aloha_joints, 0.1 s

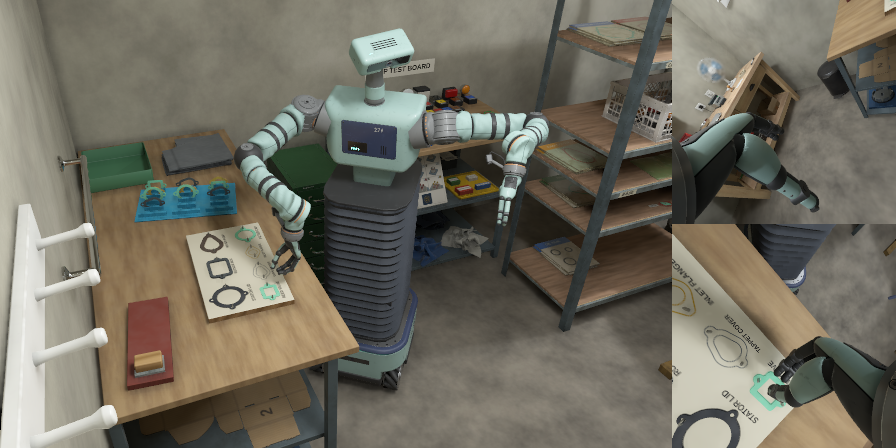R joints 83 38 -74 77 -137 101 78, 584 -154 78, 46 -56 -69, -41 56 -72, 12, tips 12 27 104, 18 51 105, 4 53 105. L joints -50 75 66 131 106 -75 39, 322 460 223, 0 0 -100, -100 0 0, 81, tips 13 10 103, 18 -89 104, 3 -89 105. Torso joints 213. Base. Camera 1857 388 1126, -81 -23 -54, -28 96 1
[-0.869, 1.304, 1.155, 2.286, 1.852, -1.301, 0.686, 1.00, 0.013, 0.010, 0.103, 0.018, -0.089, 0.104, 0.003, -0.089, 0.105, 1.455, 0.670, -1.289, 1.344, -2.394, 1.756, 1.357, 0.15, 0.012, 0.027, 0.104, 0.018, 0.051, 0.105, 0.004, 0.053, 0.105, 0.213, 0.000, 0.000, 0.000]

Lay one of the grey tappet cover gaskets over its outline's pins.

[-0.868, 1.305, 1.154, 2.285, 1.851, -1.301, 0.685, 1.00, 0.013, 0.010, 0.103, 0.018, -0.089, 0.104, 0.003, -0.089, 0.105, 1.421, 0.860, -1.282, 1.500, -2.287, 1.779, 1.186, 0.15, 0.013, 0.027, 0.104, 0.018, 0.052, 0.106, 0.004, 0.052, 0.105, 0.213, 0.000, 0.000, 0.000]
